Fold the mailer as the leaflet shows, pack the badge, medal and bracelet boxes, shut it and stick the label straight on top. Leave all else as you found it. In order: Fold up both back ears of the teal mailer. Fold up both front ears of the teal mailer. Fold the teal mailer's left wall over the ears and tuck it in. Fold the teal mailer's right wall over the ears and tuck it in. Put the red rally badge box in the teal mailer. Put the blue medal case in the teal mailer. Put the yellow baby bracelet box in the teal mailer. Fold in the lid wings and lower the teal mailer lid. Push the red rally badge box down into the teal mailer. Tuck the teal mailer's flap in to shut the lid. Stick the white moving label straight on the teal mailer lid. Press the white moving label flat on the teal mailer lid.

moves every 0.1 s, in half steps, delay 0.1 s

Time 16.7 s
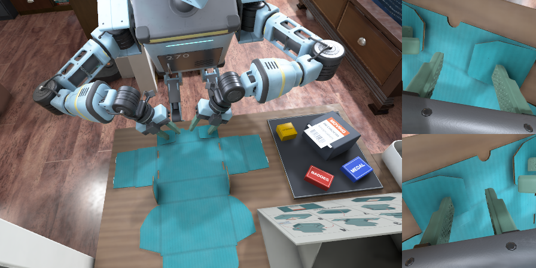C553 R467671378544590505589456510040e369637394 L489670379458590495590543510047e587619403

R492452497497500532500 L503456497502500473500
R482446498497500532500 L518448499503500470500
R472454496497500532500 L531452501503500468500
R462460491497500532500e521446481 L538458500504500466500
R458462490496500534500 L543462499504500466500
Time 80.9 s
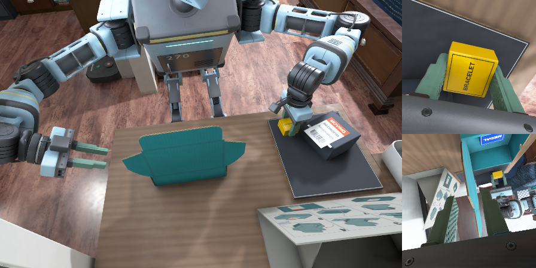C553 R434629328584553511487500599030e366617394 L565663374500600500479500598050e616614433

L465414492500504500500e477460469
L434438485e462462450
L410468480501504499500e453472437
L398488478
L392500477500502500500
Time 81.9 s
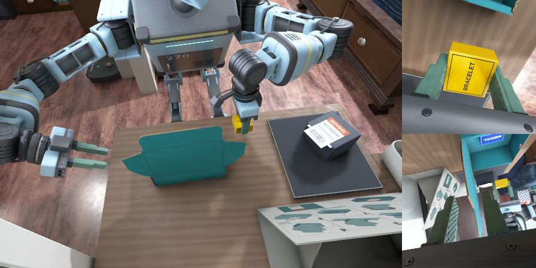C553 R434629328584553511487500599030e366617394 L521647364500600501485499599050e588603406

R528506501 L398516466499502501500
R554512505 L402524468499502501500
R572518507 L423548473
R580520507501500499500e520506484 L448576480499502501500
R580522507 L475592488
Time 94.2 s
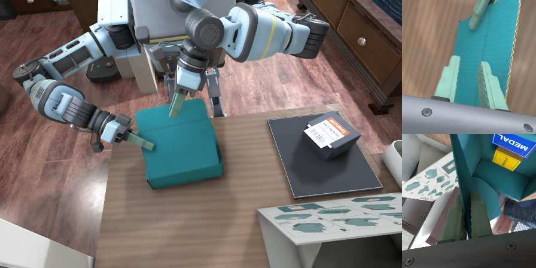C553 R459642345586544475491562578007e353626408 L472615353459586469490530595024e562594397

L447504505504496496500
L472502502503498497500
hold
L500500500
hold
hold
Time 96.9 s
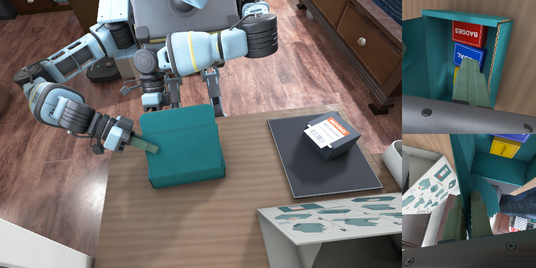C553 R463639341584553488485543589007e360623399 L460653360504583444504555583000e533594395

L502564455
L501550463
L501540475
L503534483
L507520493
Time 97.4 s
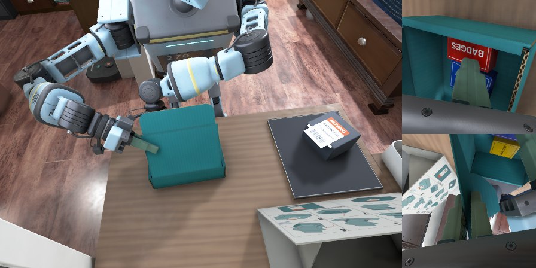C553 R463639341584553488486543589007e360623399 L461668350504583444504556583000e532603393

L511510500
L523510504
L527510505
L527510505
L527510505
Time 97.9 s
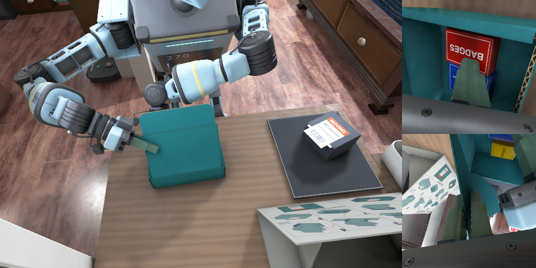C553 R463639341584553488486543589007e360623399 L464669350503582443504557582000e536603393

hold
L510510502
hold
hold
L503494503
L500476511
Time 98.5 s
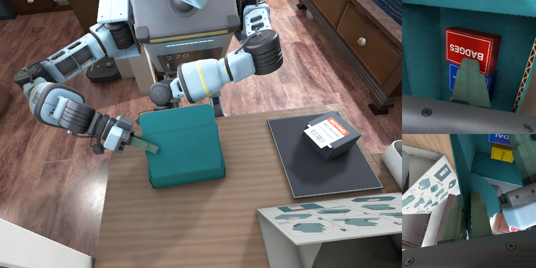C553 R463639341584553488486543589007e360623399 L467669350503582443504557582000e539602393

L493450528
L490434548500502500500
L489422556504504502500e505446514
L492416556507504502500
L492410551510502505500
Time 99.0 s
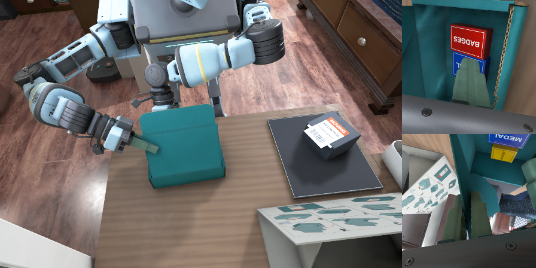C553 R463639341584553488486543589007e360623399 L466655359502583444505556583000e540593395

L493408542512502508500
L495408524515500516500
L498410507516500526500
L502410496516498532500
R501502501500500500500 L502410487516498532500
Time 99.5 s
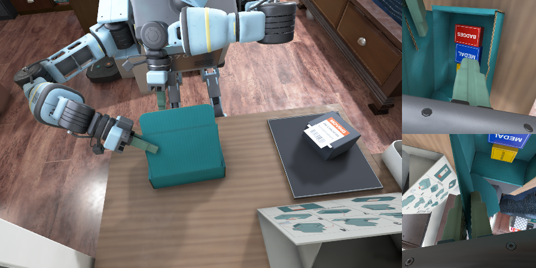C553 R463639341584553488486543589007e360623399 L464628368488589455499545589000e549584398

R500508508489500497500 L503414468517498533500
R498514515477500496500 L506426448517498533500
R497514517477500496500 L510458434513498526500
R498512513483500497500 L508496435509500519524
R498508507 L503532465
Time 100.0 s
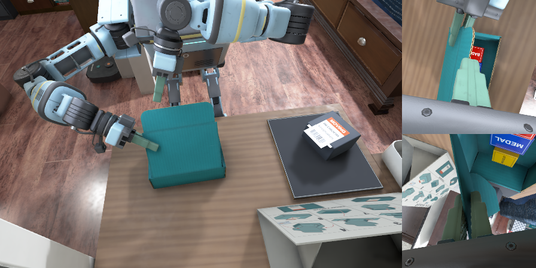C553 R463641344585549481487555582007e357624403 L466610359466588467487531594000e555586398

L497554503501500504500
L485562531e509518495
L476562536500500500531
L482558513
L493554490501500499515
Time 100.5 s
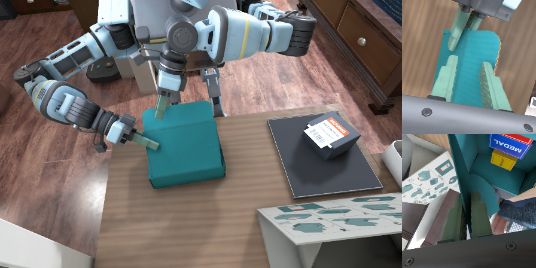C553 R462643346585548481485558580008e355625405 L464624359462587468486529595043e557594395

L499548482
L499546482500500500493
R503498500 L501540480
L502536476499498501493
L502530473
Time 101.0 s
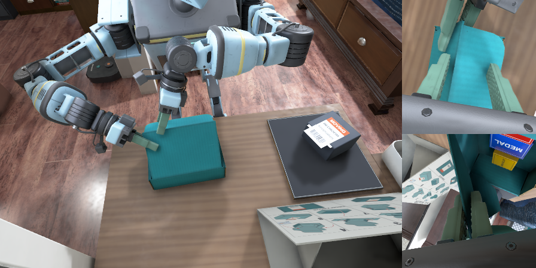C553 R462642345585548479487558580007e356625405 L464634355461587469486527595043e557600394

R501498501501500499500 L504530475499500499500
L503520483
hold
hold
R501506513487500495500 L500522503493498498500
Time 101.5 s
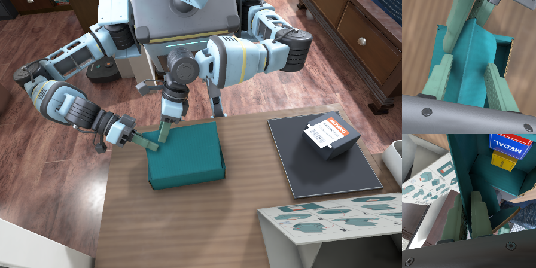C553 R462643345585548478487559580007e356625405 L464638352461587469486527595041e557602394

R499516520472498493500 L498536513489498497500
R499522525466498493500e476510533 L497542514487498498500
R499524523466498493500 L498544510489500497503
R499526523466498493500 L498546507489500497500
R499528520466498493500 L500546506489500497500
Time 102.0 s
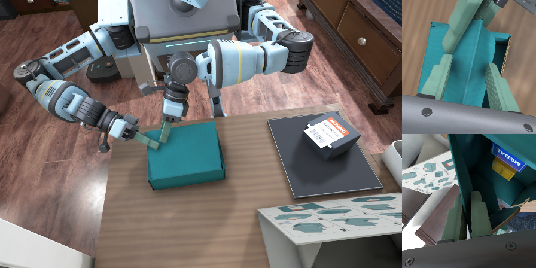C553 R462648349587536466490580560007e350628413 L463645355463584461486536592046e559605393

R499528517466498493500 L498542504487498498500
R499528517468498495500 L500540503489498497500
R501520513480498496500 L500528500
L500514497499500499500
hold
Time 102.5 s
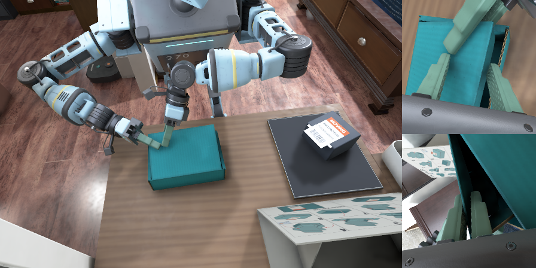C553 R461654352588522458494593535007e348633416 L463653357464581454486544589047e559607393

hold
L497490517517502501500
L494476538531502504519
L493486542531502504500
R496502504504500502513 L496506528521502502500e503504500
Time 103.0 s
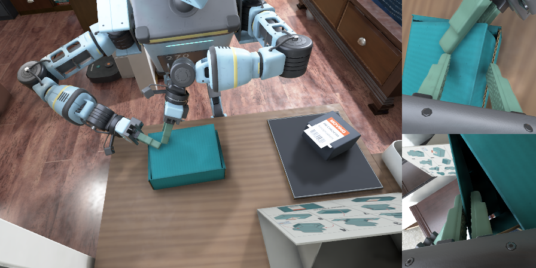C553 R461653352588522459494593536007e348633417 L462650362462586466487532594054e559607393

R471496510507504507500 L498512515
R444490516507506513500 L500506506503500500500
R425482510506510521500 L500504503
R416480501509512527500 L500506500
R427476497510514532500 L500520503
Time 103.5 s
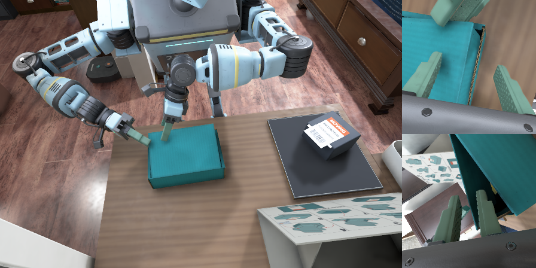C553 R449651354582535455484590541020e341624427 L462651365461588472487525596066e559607393

R442470494513514532524 L500536506
R469476487519514523500 L500546506
R492488486526512514500 L500548503
R505494485532512508500 L500538500
R506494486532512508500e523492451 L501524499
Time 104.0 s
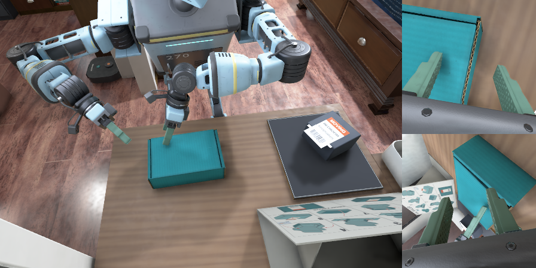C553 R439646352567559455472576558044e343621424 L462661366461587471487525596066e560612393

R506492486532510508500e525488450 L500520500
R505494485532510508500 L501514499504500499500
R505496485532512508500 L503478500
R505492485532512508500 L508440500e504462504
R506492486532512508500 L527422502e526452511
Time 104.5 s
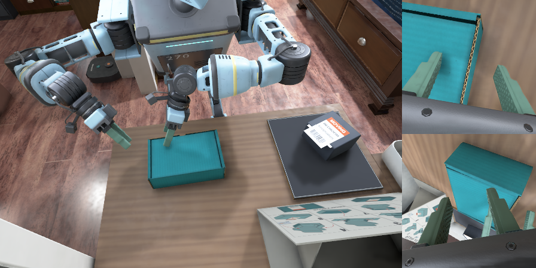C553 R440644348558576469474553581044e350618411 L462658366461587471487526596066e560609393

R505492487532512508500 L551436505500498500470
R505496487532512508500 L572460496490494490500
R506494486531510507500 L587476485481492479500
R505494487531510507500 L591484481475490476500
R505492487532512508500 L594486481475488476500
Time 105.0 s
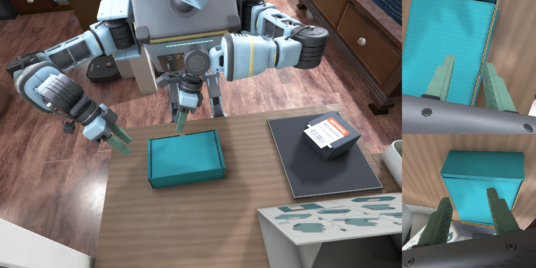C553 R442642345549586488480524595044e360615400 L479645365471588462486536592036e573600398

R506494486531512510500 L594486481475488476500
R505494487529510508500 L593486480474488475500e540466528
R502496493518506505500 L593486480474488475500
L591484481473488476500
L593488485475488476500
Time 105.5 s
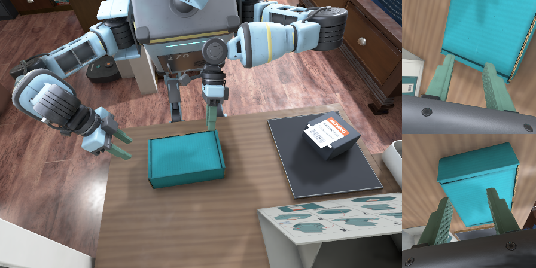C553 R442640342543590505487501599044e367613393 L502642360493581441486557581036e582594405

R500500500500500500500 L591490487475486476500
L578492493481478482500
L564496498489470488500e504488507
L557500502493464493500e496488501
L554500505495462494500
